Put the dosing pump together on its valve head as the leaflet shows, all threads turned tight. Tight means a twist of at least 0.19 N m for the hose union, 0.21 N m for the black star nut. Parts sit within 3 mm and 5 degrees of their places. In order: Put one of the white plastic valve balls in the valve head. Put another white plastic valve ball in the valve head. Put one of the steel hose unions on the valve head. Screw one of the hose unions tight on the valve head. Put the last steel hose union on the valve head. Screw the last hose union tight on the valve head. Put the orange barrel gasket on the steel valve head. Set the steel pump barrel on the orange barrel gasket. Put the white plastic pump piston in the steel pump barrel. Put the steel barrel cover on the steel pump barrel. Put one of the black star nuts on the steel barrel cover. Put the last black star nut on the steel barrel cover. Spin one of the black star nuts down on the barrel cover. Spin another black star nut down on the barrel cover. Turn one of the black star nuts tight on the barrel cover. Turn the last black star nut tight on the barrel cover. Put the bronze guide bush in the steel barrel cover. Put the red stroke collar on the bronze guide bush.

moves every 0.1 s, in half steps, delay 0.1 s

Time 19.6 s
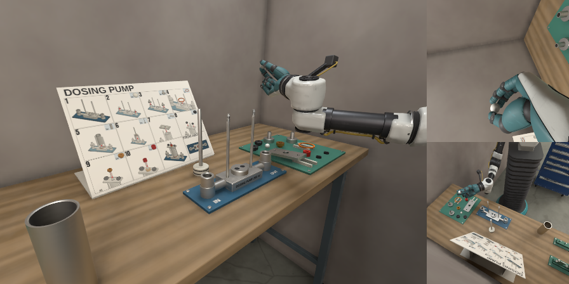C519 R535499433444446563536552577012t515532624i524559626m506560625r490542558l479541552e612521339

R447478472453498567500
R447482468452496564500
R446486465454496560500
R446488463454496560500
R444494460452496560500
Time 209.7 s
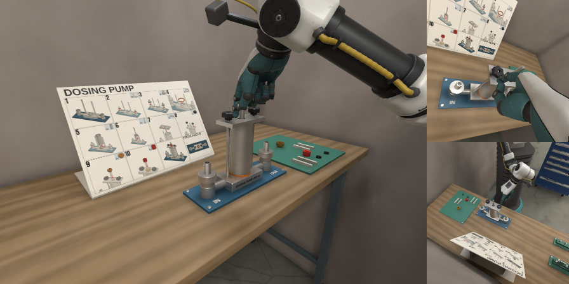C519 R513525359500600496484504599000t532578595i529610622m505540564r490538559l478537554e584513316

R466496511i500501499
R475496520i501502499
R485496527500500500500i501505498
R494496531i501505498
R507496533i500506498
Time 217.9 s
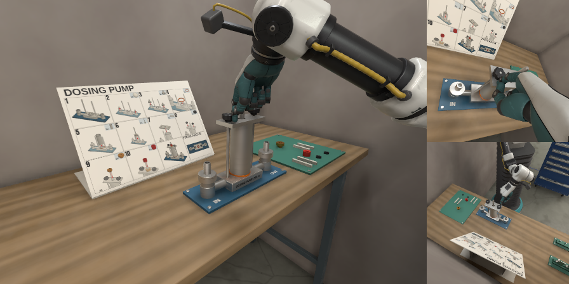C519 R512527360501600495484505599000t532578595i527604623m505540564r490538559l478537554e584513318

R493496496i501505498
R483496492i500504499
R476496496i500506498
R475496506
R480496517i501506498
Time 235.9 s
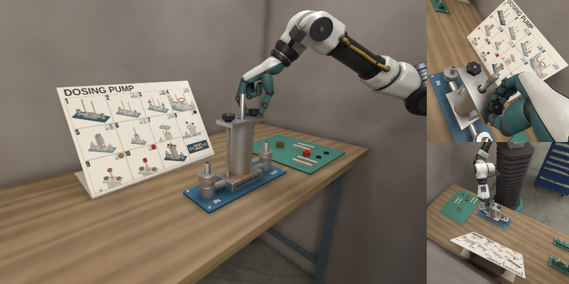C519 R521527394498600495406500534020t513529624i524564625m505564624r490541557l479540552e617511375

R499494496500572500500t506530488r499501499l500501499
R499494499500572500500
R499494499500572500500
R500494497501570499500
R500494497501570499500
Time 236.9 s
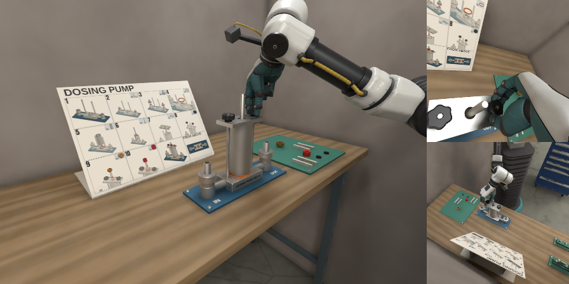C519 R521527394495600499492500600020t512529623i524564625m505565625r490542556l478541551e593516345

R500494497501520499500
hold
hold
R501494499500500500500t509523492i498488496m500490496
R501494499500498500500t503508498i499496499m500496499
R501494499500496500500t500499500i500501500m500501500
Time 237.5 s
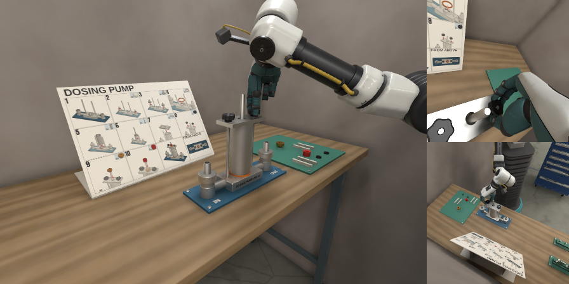C519 R521527394495600501511500599020t511529623i524564625m505565625r490543556l478541551e589514343

R501494499500492500500t500497500i500503500m500503500
R501494499500476500500t500496500i500505500m500505500
R501496499500454500500t503493500i500508500m501508500r500499502l500500503
R501498499500430500500i500506500m501507500r500498506l500499503
R503498497500412500500t503497501i500503500m501502500r500499504l501498506
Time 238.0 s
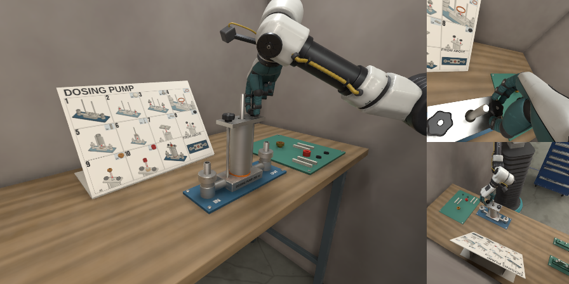C519 R521526394495600500494500600031t511524624i524570625m505571625r490542557l478541552e592515345

R504496499500402500500l501499503
R501496499500400500500r500500502l500500503
R501496499499400501500t501500500l500500502
R500496497499400501500r500500502
R500496497500400500500r500500502
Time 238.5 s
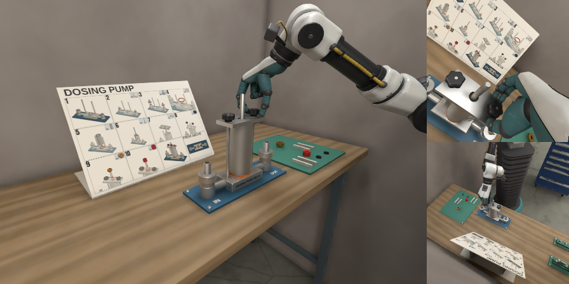C519 R521527394497600497429500571037t514521625i524573625m506573625r490541562l478540557e610517363

R500496497500408500500r500500502l501500501
R501496499499440501500r500500502
hold
Rr500499501l500499501
R500496497r500499501
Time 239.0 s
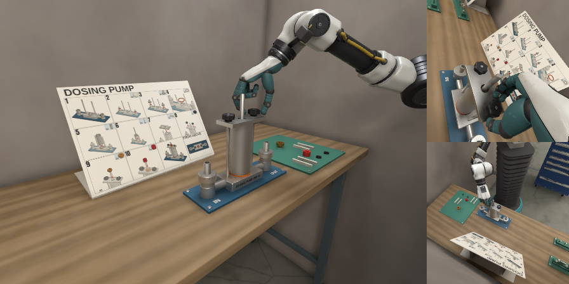C519 R521526394499600496400500508037t515521624i524573625m506573625r490541565l479540559e619507379

R500496497500500500500
hold
hold
Rt500512500i500489500m500489500
hold
Rt500512500i500489500m500488500
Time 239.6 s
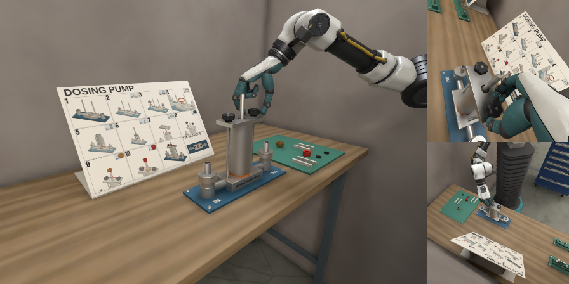C519 R521526394499600496400500508033t515523624i524571625m506571625r490540566l479539560e618507379

Rt501508498i499500499m500500499l500500499
Rt502520493i498494497m500495496r500500497l501500498
Rt504531487i498489495m499490493l501500497
Ri498487495m499489494r500500497
R499496499500502500500t504533487i498484495m499485494r500500497l501501497
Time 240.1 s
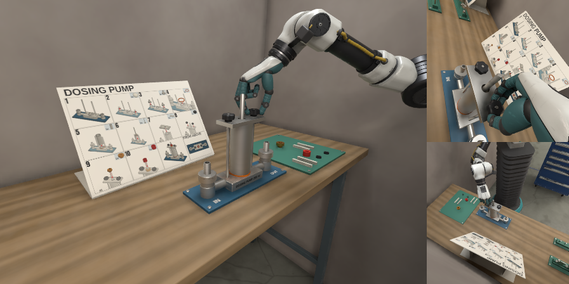C519 R521527394499600495400500508021t515528624i524565625m506565624r490540564l479539558e619507379

R497496500500504500500t503532487r500500497
R497494500500508500500r500500497l501501498
R499496499500514500500r500500497l500500498
R499496499501522501500
R499496499501530501500r500501497l500500498
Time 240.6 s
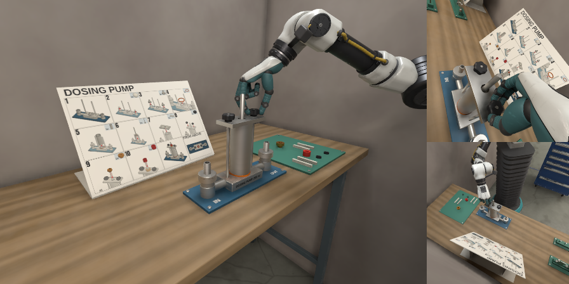C519 R521527393499600495401500513020t514528624i524563625m506564624r490540560l479540554e618508379

R500496500500538500500
R499496501500542500500t507533486l500501499
R499496501500542500500
R500496500503542500500t509533486r499501499l500501499
R500496500503544500500
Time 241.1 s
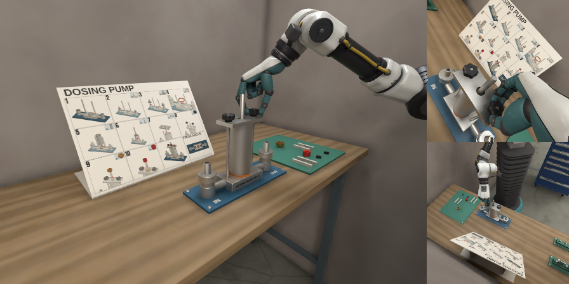C519 R521527393498600495409500542020t511528624i524562625m506565625r490541557l479540552e615513371

R501496501501544499500
R501496501500544500500t510533486m500484493r500502499l500501499
R501496501500544500500
R501496501500544500500
R501496501501544499500t512533486
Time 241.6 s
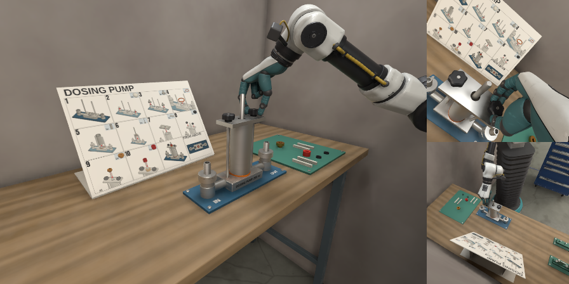C519 R521527393496600496430500571020t510529624i525562625m507565625r490543556l478542551e608518360

R503496500501544499500
R503496500501536499500t514533486m498483493
R503496500500520500500
Rt515533486
hold
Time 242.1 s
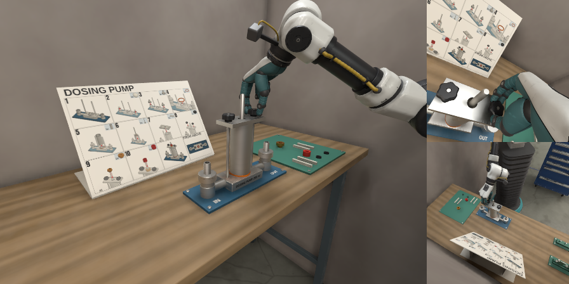C519 R521527393495600498453500588020t509529624i525562624m507566625r490543555l478542550e602518352

Rt516533486
Rt513526491i497490496m498487494
Rt504509498i499497499m499495499
Rt499499500i500501500m500501500
Rt499497500i500503500m501503500
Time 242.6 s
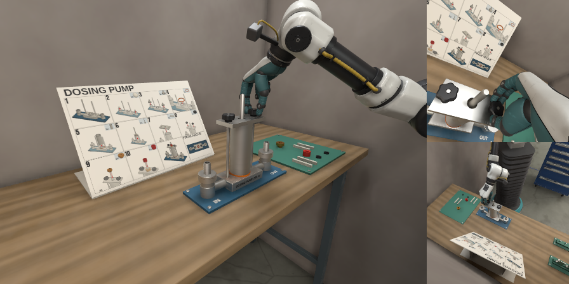C519 R521527393495600497453500588021t510528624i525562625m506566625r490543555l478542550e602518352

Rt500496500i500505500m501505500
Rt503492500i500510500m500509500r500498504l500498504
Rt505494500i499510500m499504500l500499503
Rt504497500i499505500r500498507l501498506
Rr500500504l501499502
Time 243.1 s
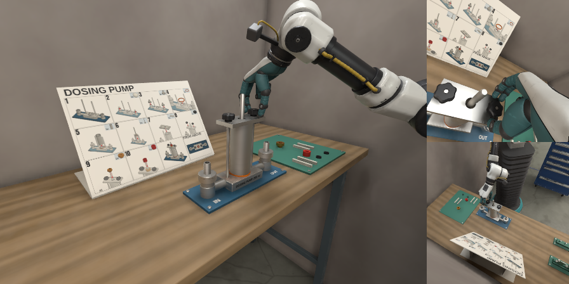C519 R521527394495600497454500589039t513520624i524573625m507574625r490541559l478540554e602518352

Rt501501500r500500503l500500502
Rr500500502l500500502
Rr500500502
Rr500500502
Rr500500502l501500502
R501484499
R501464499r500499501
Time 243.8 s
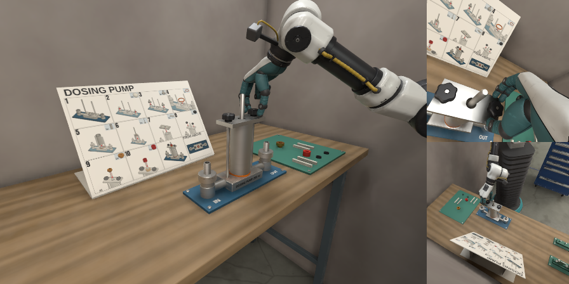C519 R521527394495600497454500589038t514520624i524573625m506573625r490541565l478539558e601518352

R499446496503492500500
R493442493503480497500
R482442487504460493500
R470440479507440490500
R462446468510428490500
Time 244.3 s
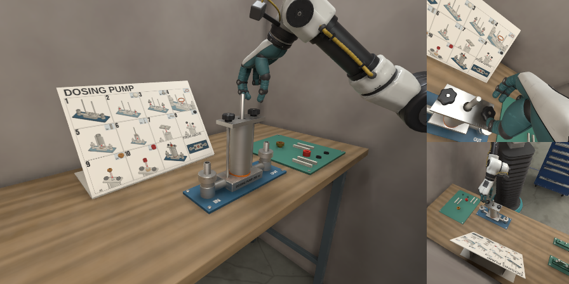C519 R519516393498600499442500582037t514520624i524573625m506573625r490540566l479539559e597515355

R457458461511422491500
R457474455513420493500
R459488454514418494500
R464502456516418496500
R470516462514418500500
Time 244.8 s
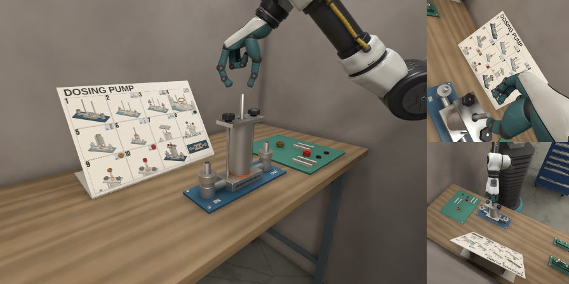C519 R509508384503599510404500529037t514520624i524573625m506573625r490540566l479539559e589509355

R477524472513426501500
R487528482508440503500
R494538489506458503500
R500554494501478501500
R501562496
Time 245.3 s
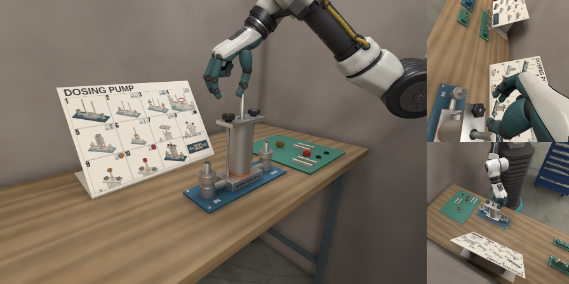C519 R503513379495598519403500475037t514520624i524573625m506573625r490540566l479539559e591509357

R503558497
R503540497501500501500
R503518497
hold
hold
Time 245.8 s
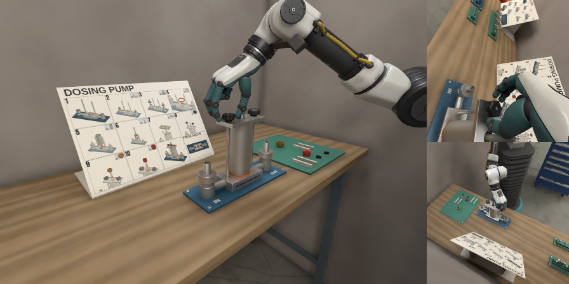C519 R503527378493598519405500468037t514520624i524573625m506573625r490540566l479539559e596513356

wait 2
Rt501505500i500496500m500495500
Rt501511500i500490500m500489500
Rt500511500i500490500m500489500
Rt500504500i500490500m500495500
Rt500505499i499500500m500498499
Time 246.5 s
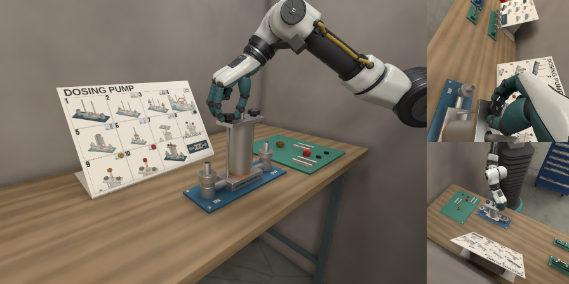C519 R503526378493598519405500469024t515526625i524565625m506565626r490540566l479539559e596513356

Rt502519494i498495498m500492496r500501498l500500498
Rt503531488i498489495m499487493r500500497
Rt504533486i498486495m499485493r500500497l501500497
Rt503533487i498484495m499483493r500500497
Rr500500497l501501498
R500496497500502500500t503532487r500500497l500500498
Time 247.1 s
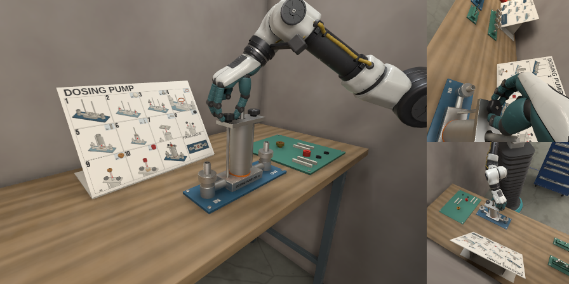C519 R503527379493598519405500469021t515528624i523565625m506565625r490540563l479540556e596513356

R500496497500506500500i498485495r500500497l500500498
R500496497500512500500
R500496497500518500500r500501497l500501498
R500496497500526500500
R500496497500536500500
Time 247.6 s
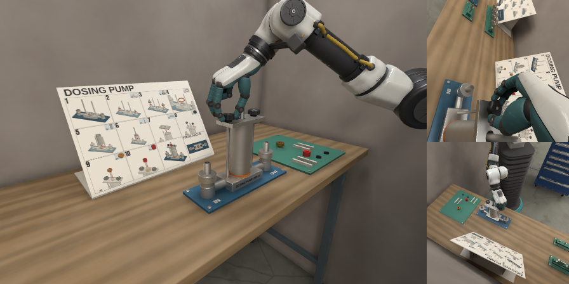C519 R503527378495598519403500476021t514528624i524564625m506564625r490540559l479540553e595514354

R499496499500544500500t506533486r499501499l500501498
R497496497501548501500
R499494496501550501500
R497494497501550499500t509533487r500501499
R497494497501550499500
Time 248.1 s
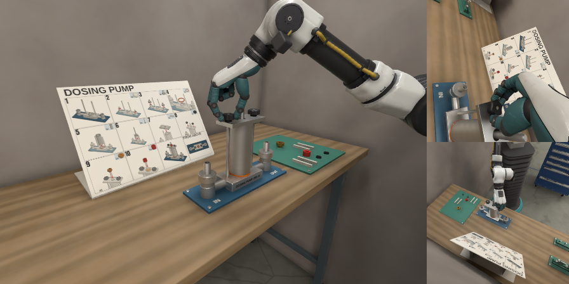C519 R503527379502598520401499512019t510529624i524563624m506563625r490542557l478542551e592516345

R497494497500550500500t511532486r500502499
R497494497501550501500
R497494497501550501500
R497494497501550499500t512532487m500486494
R497494497500550500500
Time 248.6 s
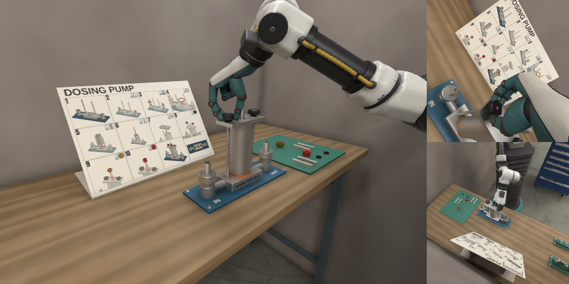C519 R503527379509598517414499551019t510529624i524563624m506562625r490543556l478542551e587514336

R497494497500548500500
R499494496500532500500t514532487i497488496m499486493
R499494496501514499500
hold
hold
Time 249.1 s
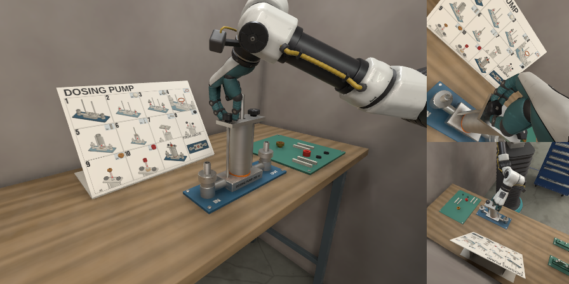C519 R503527379514598514433499575019t511528624i524563624m506562625r490543556l478542551e582511332

Rt511525492i498491497m499489495
R499494496500498500500t504509498i499497499m500496499
R499494496500496500500t500499500i500501500m500501500
R499494496500492500500t500497500i500503500m501503500
R500496494500474500500t500496500i500505500m500505500
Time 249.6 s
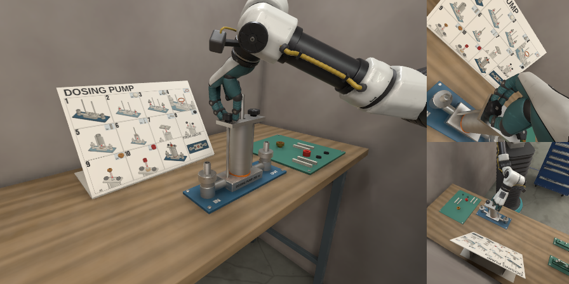C519 R503527379514598514433499574021t511527624i523563624m506563625r490543556l478542551e582511332

R501496496500454500500t503492500i500510501m500509500r500498503l500499504
R504498496500432500500t504493500i500506501m500509500r500499503l500499503
R506496497500418500500t503497500m500505500r500498506l501498506
R507496499500410500500t502501500m500501500r500499503l500500503
R506496500500410500500m500499500l500500503
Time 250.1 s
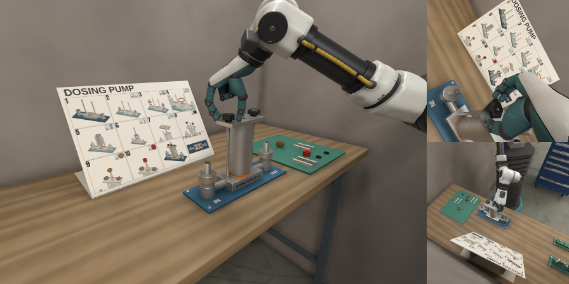C519 R502527378507598519408500539040t514518624i524572625m506574625r490542560l478540554e588515338

R504496499500410500500m500499500r500500502l500500502
R506496497500414500500t500501500i500501500
R504496496500444500500r500500502
R503496497r500500502l501500501
R501496496497496500500r500500502
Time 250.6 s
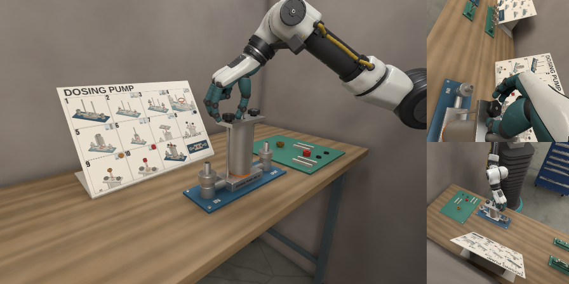C519 R503527379494598520404500470037t515520624i524573625m506573625r490541563l478540558e595514355

hold
Rr500499501l500499501
Rr500499501
hold
Rt500505500i500494500m500494500
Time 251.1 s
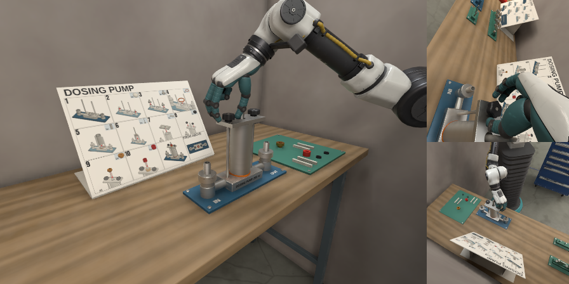C519 R503527378493598519405500469037t515521624i524573625m506573625r490540566l478539560e595513356

Rt500512500i500488500m500488500
Ri500488500m500488500
Rt500498500i500494500m500494500
Rt501506498i499497499m500496498
Rt502520494i498491497m500491496r500501498l501501498
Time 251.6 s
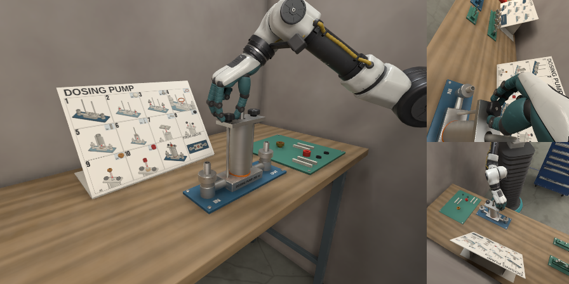C519 R503526378493598519405499469025t515524625i524564626m506564626r490540566l478539560e595513356

Rt504533488i498486494m499486493r500500497
Rt504536486i498484494m499485493r500500497l501500497
Rm499485493r500500497l501500497
Ri497483494r500500497
R501496496500502500500r500500497l500500498
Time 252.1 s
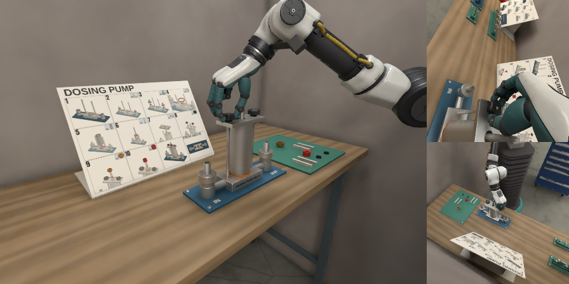C519 R503527379493598519405500469020t515528624i524563625m505562625r490540562l479539556e596513356

R500496497500506500500r500500497l500500498
R500496497500510500500
R500494497501518501500t504533487r500501497l500501498
R500496497501526501500
R499496496501536499500
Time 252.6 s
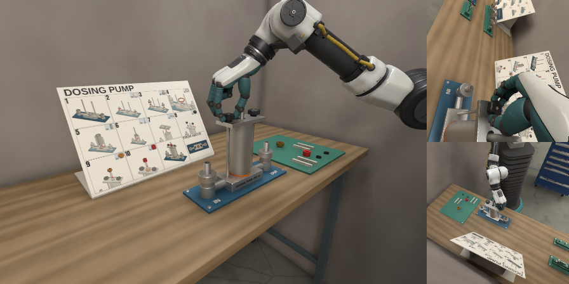C519 R503527378495598519402499478020t513528624i524563625m505562625r490541558l479540553e595514354

R497494497501544499500t507532488i498484494m500487494r499501499l500501498
R499494499500548500500
R499494499501550501500t510530489i497487495r500501499
R499494499501552501500t512529490m501488495r500502499
R499494499503552500500t514528490
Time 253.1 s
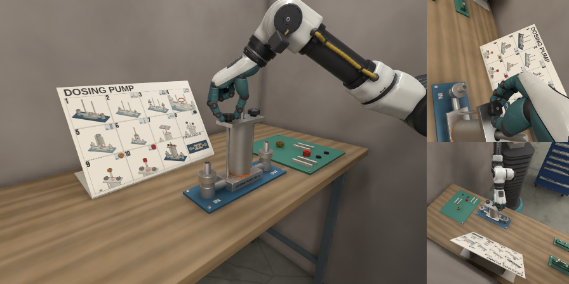C519 R503527378502598519401500515018t508528624i525561625m505562625r490542556l478541551e592516345

R499494499501552499500i497488496m500489495
R500494497501550499500
R500494497500550500500t514528490i497488496
R500494497500550500500
R499494499501552499500t516528490
